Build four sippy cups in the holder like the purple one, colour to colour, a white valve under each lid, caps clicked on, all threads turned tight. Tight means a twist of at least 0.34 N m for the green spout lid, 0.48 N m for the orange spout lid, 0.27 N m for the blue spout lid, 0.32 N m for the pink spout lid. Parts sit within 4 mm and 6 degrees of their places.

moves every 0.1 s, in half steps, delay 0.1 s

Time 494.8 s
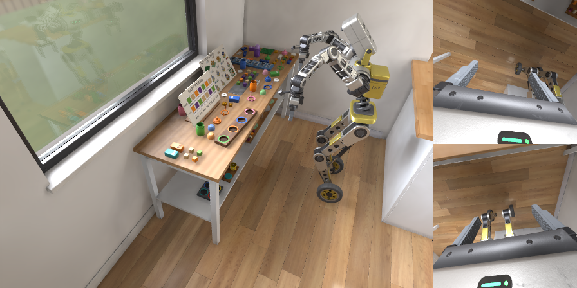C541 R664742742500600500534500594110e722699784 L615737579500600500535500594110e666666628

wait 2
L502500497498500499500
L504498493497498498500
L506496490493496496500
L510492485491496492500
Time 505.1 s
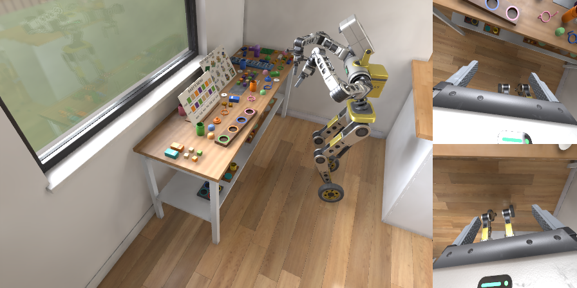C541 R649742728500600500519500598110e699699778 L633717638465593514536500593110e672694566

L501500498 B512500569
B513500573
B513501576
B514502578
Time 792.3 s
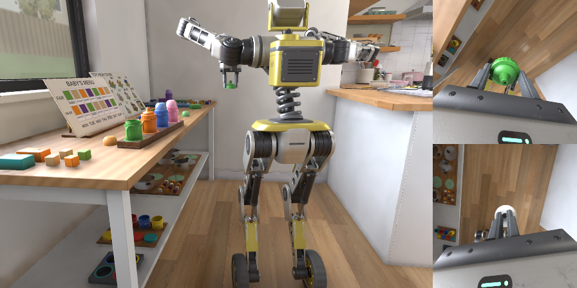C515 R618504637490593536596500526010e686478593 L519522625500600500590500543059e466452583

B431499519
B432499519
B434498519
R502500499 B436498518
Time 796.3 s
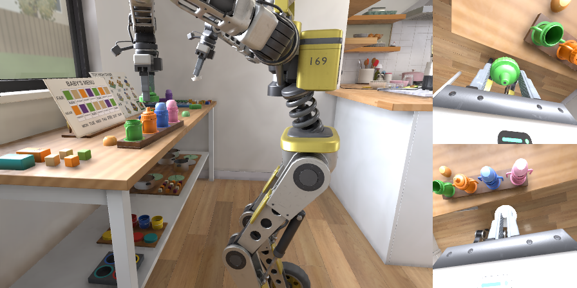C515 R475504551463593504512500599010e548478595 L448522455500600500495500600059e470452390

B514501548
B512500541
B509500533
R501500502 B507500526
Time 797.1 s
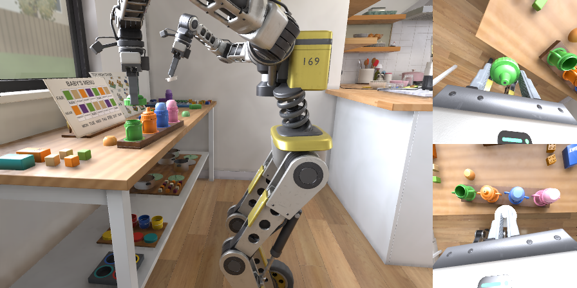C515 R453504535463593497493500600010e513478591 L445522436500600500476500597059e480452374

R500500500500502500500
R500500500
hold
hold
R490504480500498503500
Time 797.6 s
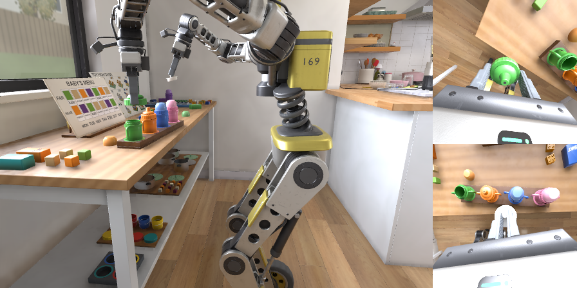C515 R453504535463593497494500600010e514478591 L445522436500600500477500597059e480452375

R477512460499494506500
R465520441498490507500
R458524429497490510500
R456530420499488511500
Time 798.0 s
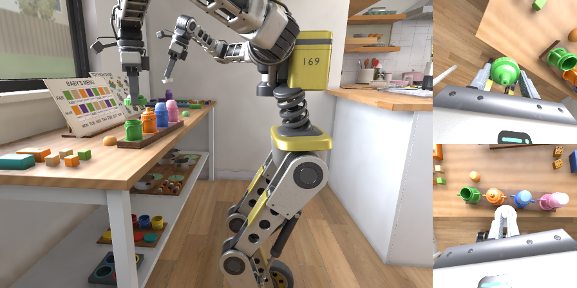C515 R447507525459591494489501599010e504480586 L445522436500600500477500597059e480452375

R455534419499488511500
R456538420497488510500
R456540423497488510500e456518456
R456542423499488511500e459516453
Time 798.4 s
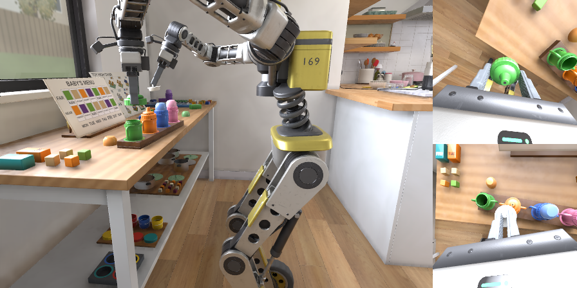C515 R439514510454588490481501598010e495483578 L445522436500600500477500597059e480452375

R457542425499488511500
R461546429497488510500
R464546437497490510500
R473534452498494507500
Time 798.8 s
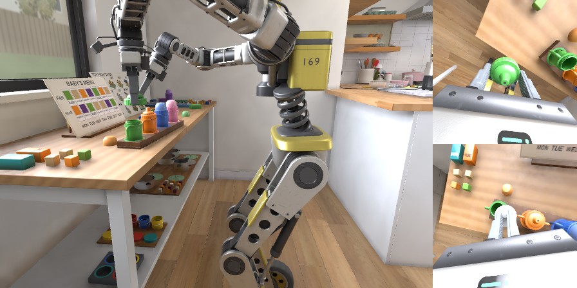C515 R429524493448584485472500596010e486488567 L445522436500600500477500597059e480452374

R481524469498496504500
R491512485
hold
hold
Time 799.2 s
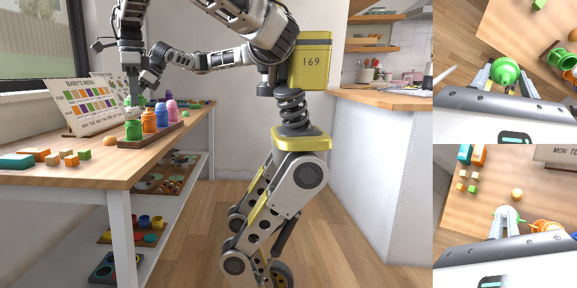C515 R425529485446582482469501595010e483492561 L445522436500600500477500597059e480452374

R500500503
hold
hold
hold
R500518503499500508500
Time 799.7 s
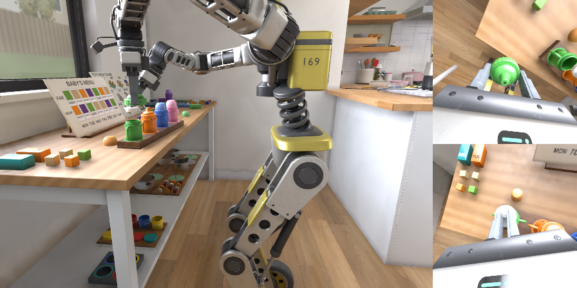C515 R425529485446582482469501595010e484492561 L445522436500600500477500597059e480452374

R501536504497500515500
R502542503496498511500
R500538500496498505500
R500532500500500503500
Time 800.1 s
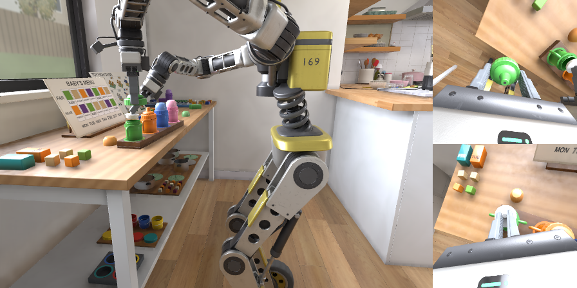C515 R425536486440577480468500595010e486497563 L445522436500600500477500597059e480452374

R500524500
R500512500
R500504500500500500516
hold
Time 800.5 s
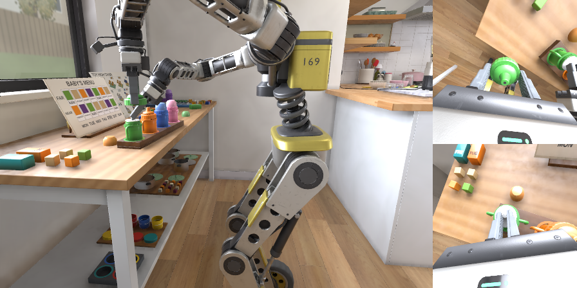C515 R425540486439577480468500595011e487500563 L445522436500600500477500597059e480452374

hold
hold
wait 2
R515480503500500500540
R530464510504498499540e503474518
